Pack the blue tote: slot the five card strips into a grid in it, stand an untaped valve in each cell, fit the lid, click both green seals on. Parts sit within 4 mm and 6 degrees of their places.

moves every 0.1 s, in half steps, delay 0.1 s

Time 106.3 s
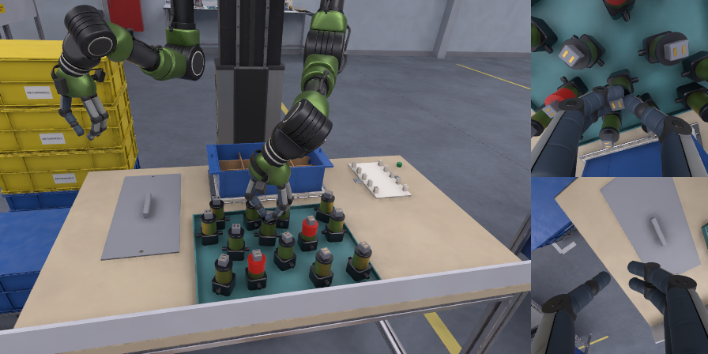C531 R399582434500600500596500473021t500480646i512518646m488518646e444555506 L509611401504600500406504534005t500513644i512497645m488485647e543540479

L494370552t500488495i500504498m500515494
L490386591501496498500t500487494i500506497m500516493
L484422628501494498500t500486494m500517493
L480454652501492496500
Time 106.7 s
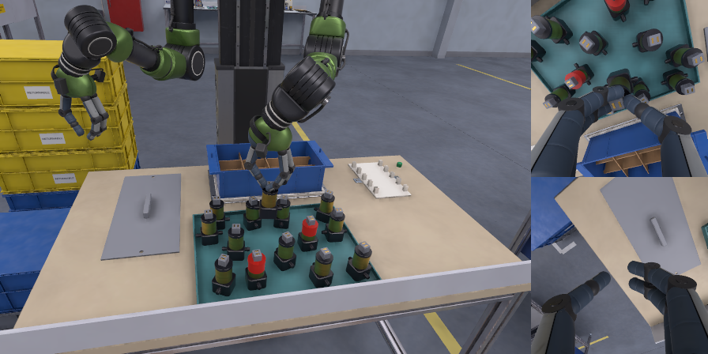C531 R399582434500600500596500473021t500480646i512518646m488518646e444555506 L508592409505600499406505533004t500512644i512497644m488485647e544546490

L479476664501492496500i500505498
L478486668501492496500
L480490668501492498500
L480492668501492498500
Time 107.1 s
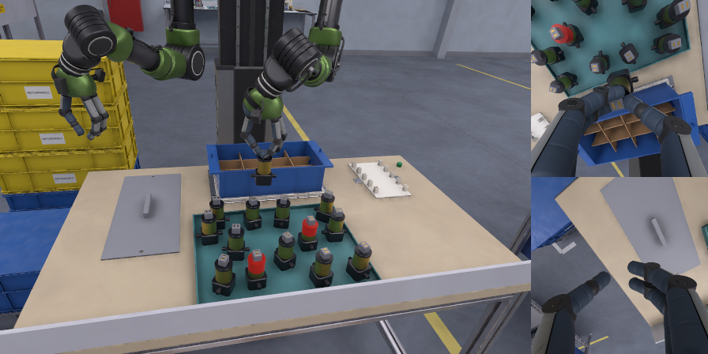C531 R399582434500600500596500473021t500480646i512518646m488518646e444555506 L504588431507600499404507529004t500512644i512497644m488485647e546552505

L480494667501492498500
L480498658502492499500
L483510632502494499500i500504498m500518492
L488520598
